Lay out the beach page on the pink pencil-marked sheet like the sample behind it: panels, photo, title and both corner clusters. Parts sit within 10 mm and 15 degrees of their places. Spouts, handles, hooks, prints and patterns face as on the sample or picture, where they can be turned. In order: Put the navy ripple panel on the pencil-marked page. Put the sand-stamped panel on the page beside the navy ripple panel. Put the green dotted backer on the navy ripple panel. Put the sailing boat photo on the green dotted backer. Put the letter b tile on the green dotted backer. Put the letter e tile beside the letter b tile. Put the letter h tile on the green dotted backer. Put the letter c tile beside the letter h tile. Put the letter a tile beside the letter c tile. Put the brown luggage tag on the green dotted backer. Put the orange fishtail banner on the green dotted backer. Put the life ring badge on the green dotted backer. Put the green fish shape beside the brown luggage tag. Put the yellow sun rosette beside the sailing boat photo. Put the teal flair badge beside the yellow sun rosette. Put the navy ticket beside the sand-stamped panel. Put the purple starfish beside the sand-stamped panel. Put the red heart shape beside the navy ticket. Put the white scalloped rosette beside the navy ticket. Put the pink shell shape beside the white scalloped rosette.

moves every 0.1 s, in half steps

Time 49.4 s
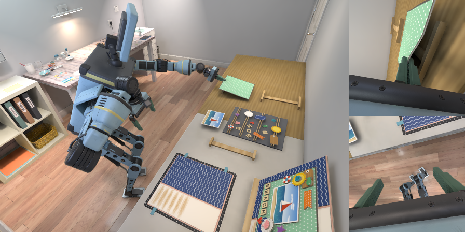C538 R459643425522597514455522414110e410628362 L586684581584534457470594516002e463660610

L493458501495500491500
L490444503496502490500
L488434502494502489500
L488432502494500489500
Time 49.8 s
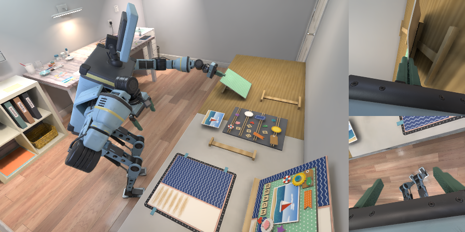C538 R459643425522597514455522414110e410628362 L584673581586526455477597512002e461658615

L491438501494500489500
L493446501495500491500e492482519
L495462502496500494500e495484513
L496474500498502495500
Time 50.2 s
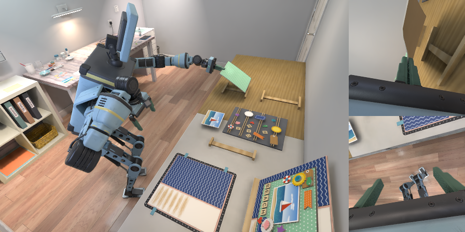C538 R459643425522597514455522414110e410628362 L583661582587519455483598508002e459655619

L498490499
hold
hold
B500500499
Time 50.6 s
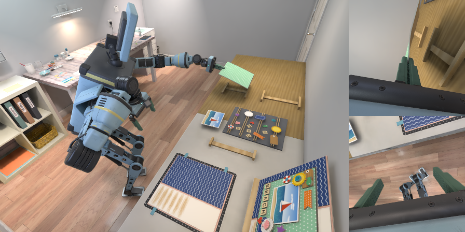C538 R459643425522597514455522414110e410628362 L582660581587517454485598508002e458655619

B500499493
B499496483
B499494470
B499491457
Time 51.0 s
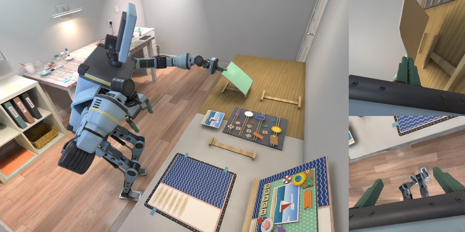C538 R455643420522597513451522416110e403628359 L586660571585517450485598509002e464655614

B498489446
B497488438
L498498499500498500500 B497487431
B497486426
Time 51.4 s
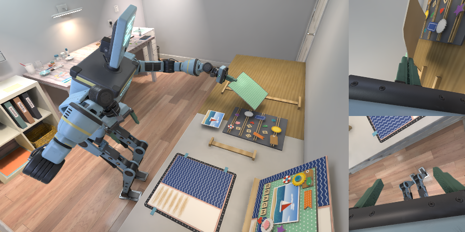C538 R437643403524597509437522426110e375628352 L593660527574518436487598511002e481655592

B497485423
B497484423
B497485425
B497486429
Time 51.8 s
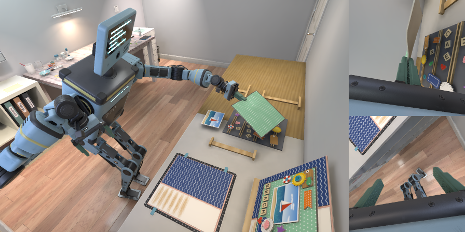C538 R410643385526597503421523443110e338628350 L590660471558518420490598514002e496655560

B497487435
B498489443
B498491453
B499493464
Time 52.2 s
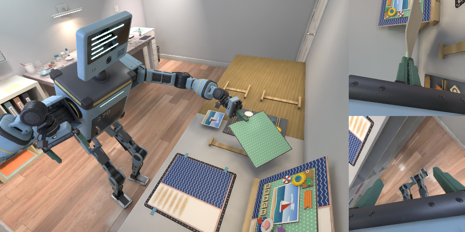C538 R388643377526597498413523457110e311628355 L580660429543518412492598516002e503655534

B499495477
B500498489
hold
hold
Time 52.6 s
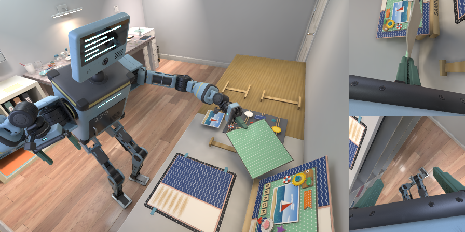C538 R382643375526597497411523461110e304628357 L576660419539518410493598516002e504655527

hold
hold
hold
hold
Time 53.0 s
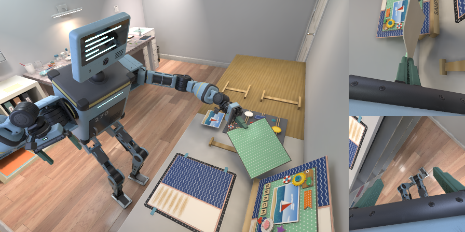C538 R382643375526597497411522461110e304628357 L576660420539518410493598516002e504655527

hold
L494500498500498500500
L488498493
L480498490500496500500
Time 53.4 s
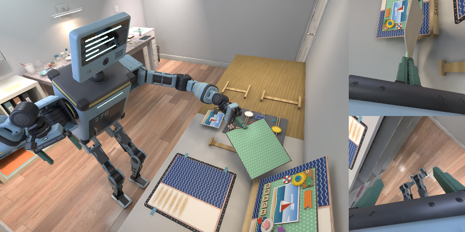C538 R382643375526597497411522461110e304628357 L575660419540518410493598516002e504654528

L475498488500494500500
L472500489500494500500e507466514
L472500489502496501500e503486508
L473500487501496503500e499508502
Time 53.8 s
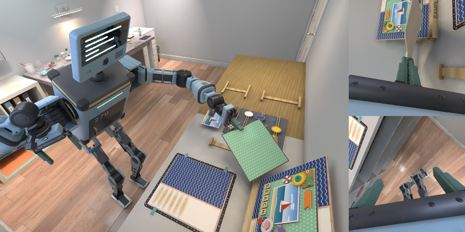C538 R382643375526597497411522461110e304628357 L569659416544518412493598516002e505648531

L475498488499494502500e494528498
L477498488500494500500
L479498489500494500500
L463498480500492500500
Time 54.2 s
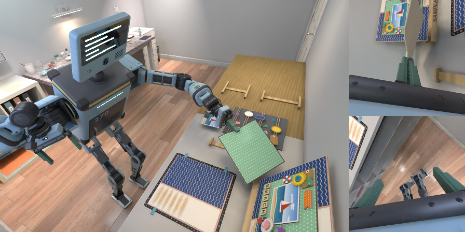C538 R382643375526597497411522461110e304628357 L564659414547519414491598516002e504655530

L443496470500488500500
L430496465500484500500
L426496464498482499500
L426496464498482499500
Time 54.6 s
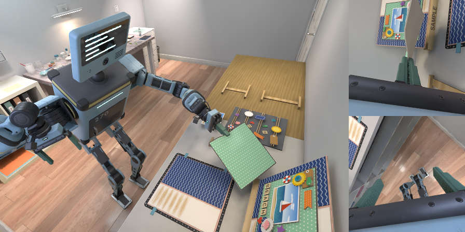C538 R382643375526597497411522461110e304628357 L550659407556519420489598515002e499668523

L426498464501484498500
L426498464501484498500
L424502463500484500500
L424502463500484500500
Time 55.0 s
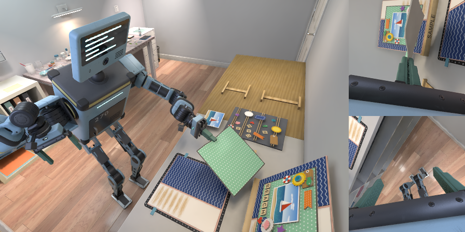C538 R382643375526597497411522461110e304628357 L534658399566519427487598514002e493676511

L424502463500484500500
L424502463498482499500
L424504463500482500500
L426506465500484500500e460506434
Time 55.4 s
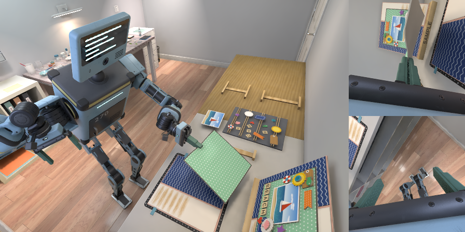C538 R382643375525597497411522461110e304628357 L518659391575519437486598512002e484680496

L426506465500484500500e459502436
L426508465500484500500
L424508463500484500500
L428510464500484500500
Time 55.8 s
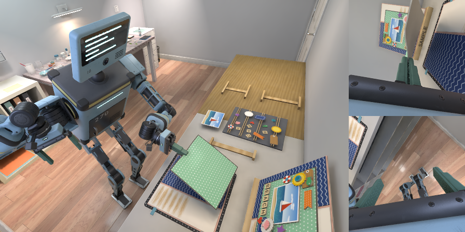C538 R382643375525597497411522461110e304628357 L502661384583518447485598510002e474681482

L431512468500486500500e454486443
L445524476504490506500e463486457
L467538485507494514500e470496473
L483550493510496519500
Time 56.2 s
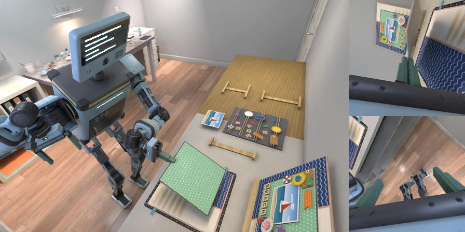C538 R382643375526597497411522461110e304628357 L490666378586524454479597511002e465679473

L493554497510498519500
L498552499510500519500
L498548499510500519500
L498538499508500516500
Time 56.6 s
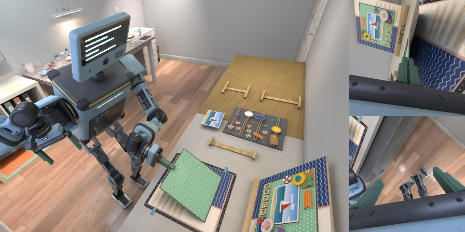C538 R382643375526597497411522461110e304628357 L489677378582539458466592518002e462681472

L499526502506500511500
L501514503
hold
hold
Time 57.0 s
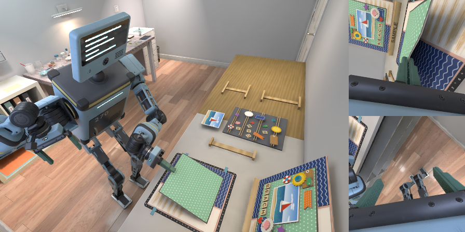C538 R382643375526597497411522461110e304628357 L489681378580544459461590520002e461682472

L501500498
L501502498
L501504498502500501513
L500510500504500506500
L497514501505500509500
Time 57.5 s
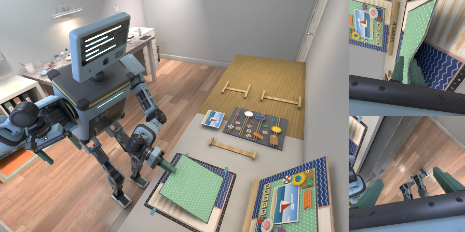C538 R382643375526597497411522461110e304628357 L489682378579546459459589522015e460682472

L495522502505500509500
L492528503503500508500
L492532503503500508500
L492532503503500508500
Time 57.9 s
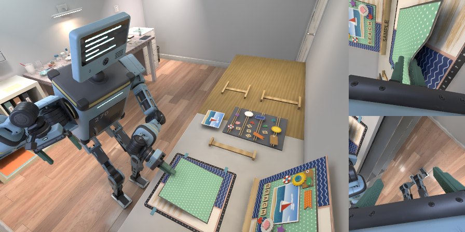C538 R382643375526597497411522461110e304628357 L488687378576552461454585524015e459683472

L492532503504500506500
L495532502504500506500
L495530502502500505500
L495524502503500508500
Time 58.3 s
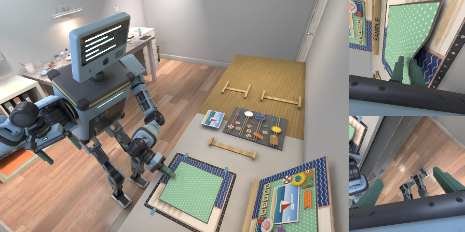C538 R382643375526597497411522461110e304628357 L487694379574556462450583526015e457685473

L494514504507500516500
L491504505511500522500
L486500507514500525500
L482500508512500522500
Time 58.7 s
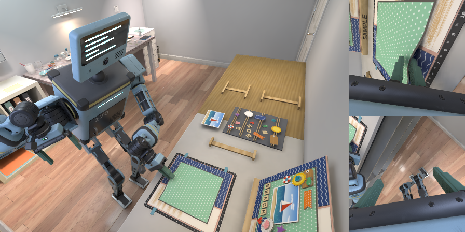C538 R382643375526597497411522461110e304628357 L485696380566567466441575531015e456684471

L482500508510500519500
L485500509507500514500
L491500505
L497500501501500503500
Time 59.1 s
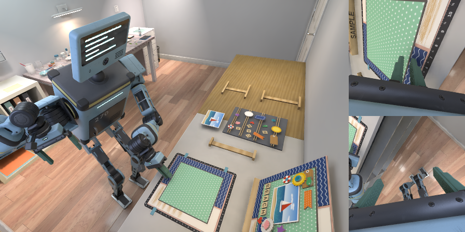C538 R382643375526597497411522461110e304628357 L481696382557577471432564535015e455683469

hold
L500500500
L498498499
L497484501
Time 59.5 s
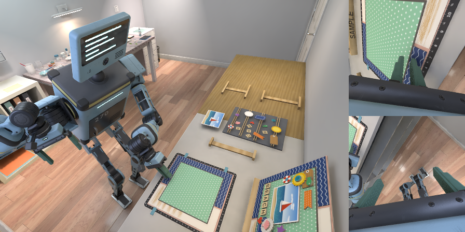C538 R382643375526597497411522461110e304628357 L481696382557577471432564536015e455683469

L496464505
L497442512
L505430524499500497505e523480496
L536442545
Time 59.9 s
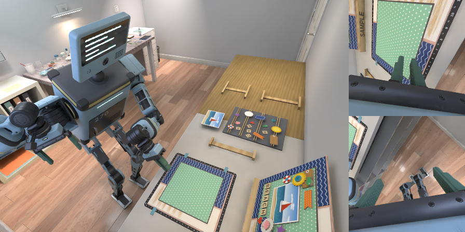C538 R382643375526597497411523461110e304628357 L482683385558576470433565535020e457680468

L570462567498498495500
L587478583498498495500
L587484589498498495500
L581488593498498495500
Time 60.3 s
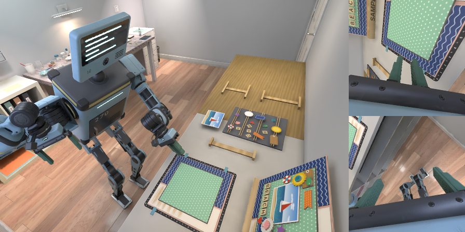C538 R382643375526597497411523461110e304628357 L500678403561573469434568533020e469683480

L575492597498498495500
L571496602499498493500
L567498607499498493500
L558502608498500495500
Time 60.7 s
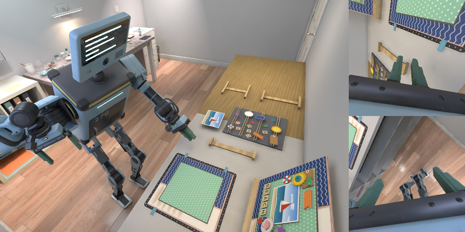C538 R382643375526597497411523461110e304628357 L514677426564570469437571531020e478689499

L552504610498500495500
L548508615498498495500
L542512614498498495500
L537516616498498495500
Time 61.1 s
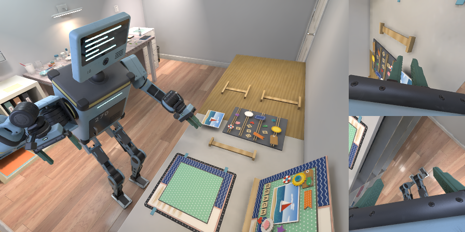C538 R382643375526597497411523461110e304628357 L524679451567567467440574530020e481693523

L530518618498498495500
L525518618498498495500
L522520617498500495500
L517524613498500495500e450494629
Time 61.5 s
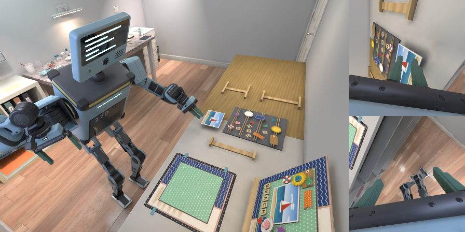C538 R382643375526597497411523461110e304628357 L529683476570563466443577528020e476694551

L511524606e443490615
L506516580499498497500
L506510550
L504506523
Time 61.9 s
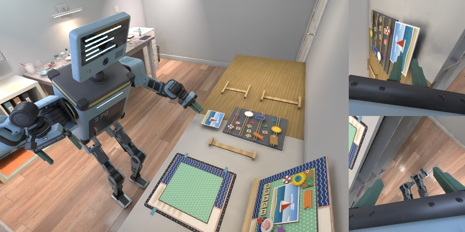C538 R382643375526597497411523461110e304628357 L531686491571562466444579527020e466692570

hold
hold
L500502500500500500500
hold
L500500500
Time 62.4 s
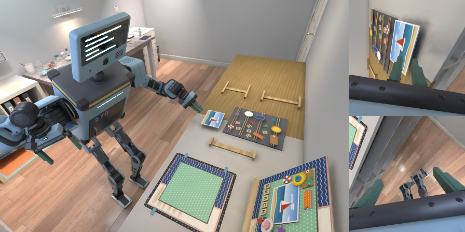C538 R382643375526597497411522461110e304628357 L531687492571562466444579527020e465692571

L501502498499500497500
L503510497497500492500
L508518497495500487500
L512528496490500481500
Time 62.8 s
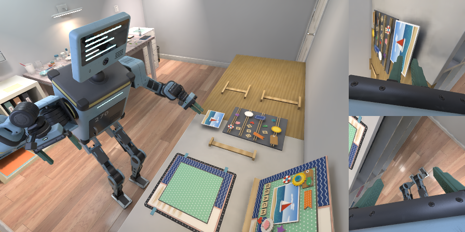C538 R382643375526597497411522461110e304628357 L532689491574557465449582525020e462694572

L516532493488500478500
L516528492490500481500
L516522492495500487500
L519514490
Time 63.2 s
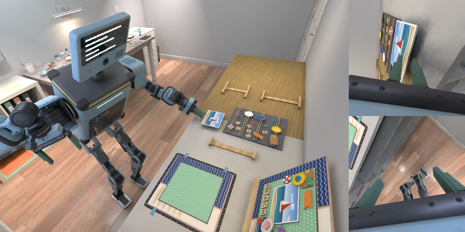C538 R382643375526597497411522461110e304628357 L535695490581544462460590519020e453698572

L522510489
L521506491
L516504493
L510502497
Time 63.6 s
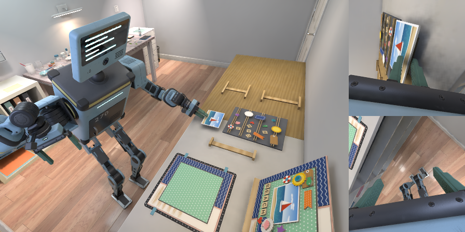C538 R382643375526597497411522461110e304628357 L540696488581544461460590519020e455699570

L503500499
hold
L500500500500498500492
hold
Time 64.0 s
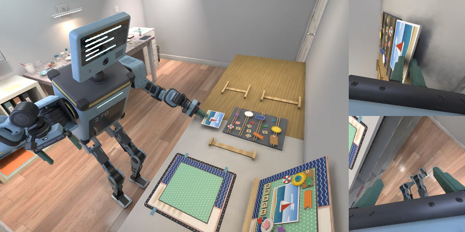C538 R382643375526597497411522461110e304628357 L540696488582544462460590519011e456699569

L500502500500500500494
L498502499500500500495
hold
hold
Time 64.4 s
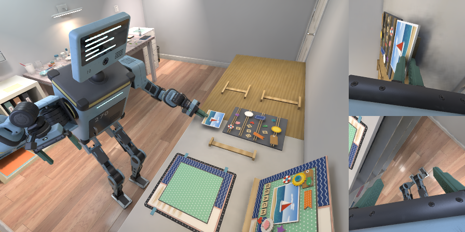C538 R382643375526597497411522461110e304628357 L540696488582543462461590518009e455699569

L500504500501502503496
L500502500
L500504500499500502500
L500500500500500500497
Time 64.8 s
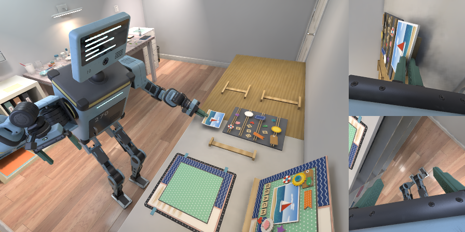C538 R382643375526597497411522461110e304628357 L540695487582542461462591518007e456699569

L498496499501500498497
L498492499499500497497
L500490500497500497500
L502488501497500497500
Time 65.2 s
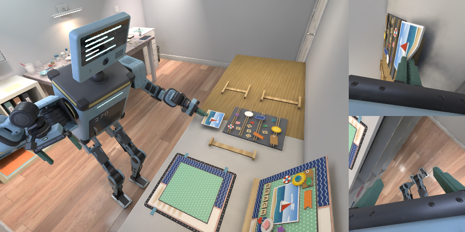C538 R382643375526597497411522461110e304628357 L540693487583539461464592517004e455699569

L502484501497500497500
L503484499498500495497
L503484499498500495500
L503486499498500495500
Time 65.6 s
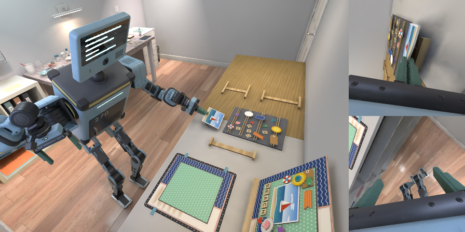C538 R382643375526597497411522461110e304628357 L541690487584536460468593515004e455699569

L503486499
L498482499499500497500
L493474501
L488464502
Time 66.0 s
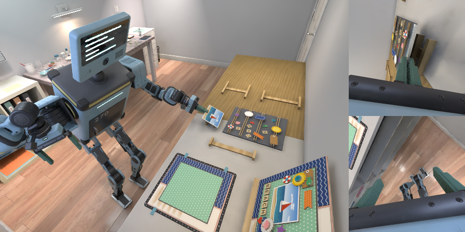C538 R382643375526597497411522461110e304628357 L540685487585534460469594515004e456699570

L486456503
L486454503e517492500
L488460504e515492500
L492470503e513492501
